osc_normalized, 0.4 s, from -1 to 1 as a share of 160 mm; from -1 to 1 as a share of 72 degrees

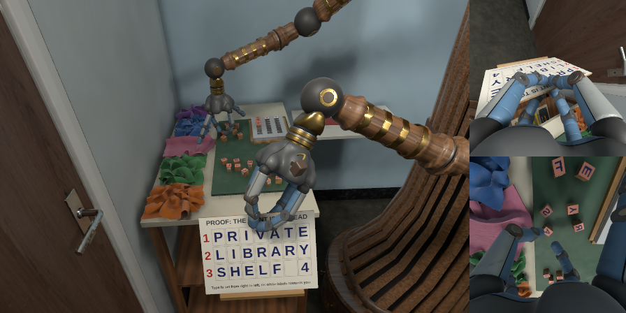R 746 -324 853, -1 -1 -100, -78 62 0, 27, tips 0 -24 179, 146 0 157, 1 23 178, -144 0 159. L 588 402 1028, 48 44 -76, 58 49 65, 4, tips 0 12 176, 11 0 175, 0 -12 176, -11 -1 176. Base. Camera 575 835 1484, 9 -83 -55, -100 -6 -8

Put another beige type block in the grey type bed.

[0.029, 0.016, -0.022, 0.002, -0.002, 0.053, 0.72, 0.000, 0.000, 0.000, 0.000, 0.000, 0.000, 0.000, 0.000, 0.000, 0.000, 0.000, 0.000, -0.003, 0.000, 0.002, 0.000, 0.000, 0.000, 1.00, 0.000, 0.000, 0.000, 0.000, 0.000, 0.000, 0.000, 0.000, 0.000, 0.000, 0.000, 0.000, 0.000, 0.000, 0.000]
